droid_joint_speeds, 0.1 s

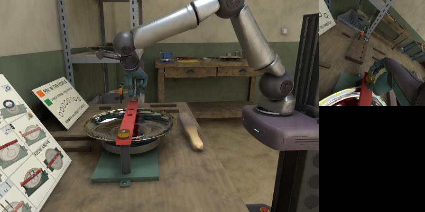R joints -11 38 -11 73 -29 81 114, 591 -70 929, 1 0 -100, -25 -97 -1, 21, tips 13 29 124, 24 64 125, 5 65 125, -10 43 56, -22 41 51. Torso joints 570. Base. Camera 530 814 1147, -5 -96 -28, -100 5 -1

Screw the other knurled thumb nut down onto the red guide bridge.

[0.00, 0.01, 0.00, -0.03, 0.00, 0.02, -0.01, 0.94, -0.045, -0.105, 0.056, 0.015, 0.048, 0.019, 0.001, 0.052, 0.033, 0.000, 0.000, 0.000, 0.000, 0.000, 0.000, 0.000, 0.000, 0.000, 0.00]
